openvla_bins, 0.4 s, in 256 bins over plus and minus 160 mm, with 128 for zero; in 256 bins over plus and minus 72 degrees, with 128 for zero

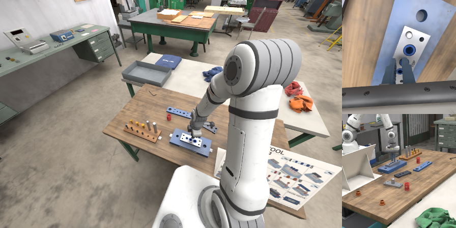R 145 145 757, 0 63 78, 4 78 -63, 11. Base. Camera 766, 0 -62 -78

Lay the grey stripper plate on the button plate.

171 106 159 128 144 148 160 128 128 128
